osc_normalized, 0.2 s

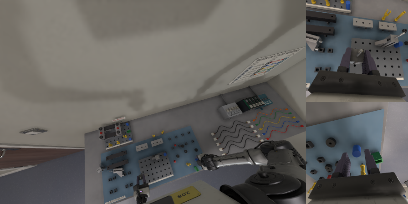R 39 -351 75, 0 0 -100, -100 2 0, 38. L 78 112 142, 78 -8 -62, -10 -99 0, 30. Base. Camera 218 -19 1009, 41 -13 -90, -30 -95 0

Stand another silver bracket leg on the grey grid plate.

[0.000, 0.000, 0.000, 0.000, 0.000, 0.000, 0.20, 0.025, -0.028, -0.049, -0.007, -0.070, 0.093, 1.00, 0.000, 0.000, 0.000]
